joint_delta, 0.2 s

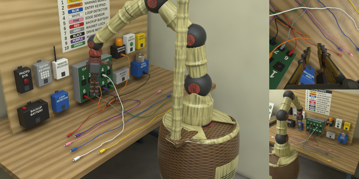R joints -25 10 31 90 3 45 -32, 549 256 938, 5 6 -100, -83 56 -1, 23. Torso joints 163. Base. Camera -887 1087 1733, 71 -55 -43, -61 -79 0

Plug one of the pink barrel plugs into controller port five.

R455505504500510495448500 B500500500
